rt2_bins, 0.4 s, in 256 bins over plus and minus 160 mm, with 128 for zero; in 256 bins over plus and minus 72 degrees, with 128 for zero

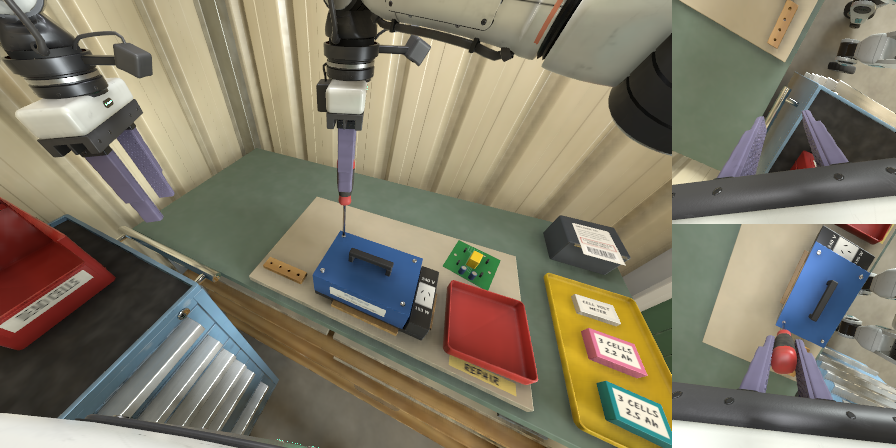R 507 42 259, 0 0 -100, -100 -1 0, 29. L 400 350 257, 1 0 -100, -94 -34 0, 54. Base. Head 8 45. Camera 150 11 498, 70 10 -71, 14 -99 0

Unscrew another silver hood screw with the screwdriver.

0 128 128 128 128 128 219 255 128 128 128 128 128 128 148 128 128 128 128 128
